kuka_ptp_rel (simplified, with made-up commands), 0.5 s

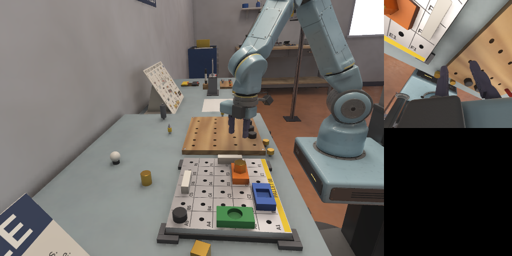R joints 12 24 47 121 -39 52 -14, 422 177 74, 1 0 -100, 78 -62 1, 38. Torso joints 464. Base. Camera 489 820 359, 13 -92 -38, -99 -12 -5

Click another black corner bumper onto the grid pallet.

PTP_REL {A1 12.66, A2 -8.52, A3 -4.31, A4 14.80, A5 9.60, A6 -12.61, A7 5.52}
